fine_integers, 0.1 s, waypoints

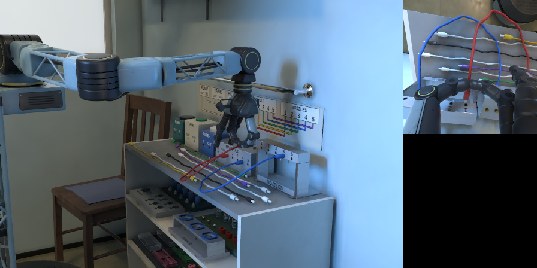R 622 -512 134, 0 0 -100, -2 100 0, 0, tips 0 -11 158, 30 94 177, 0 6 160, -30 95 176. Camera -273 -1701 491, 52 83 -21, 85 -53 0
62249,-51161,13381,342,-31383,-75,0,0,-1127,15808,3035,9413,17674,0,609,16047,-3034,9458,17640

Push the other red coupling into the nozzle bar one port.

63112,-51236,12347,357,-31423,65,0,0,705,14554,3034,9375,17679,0,-2300,13752,-3034,9404,17639
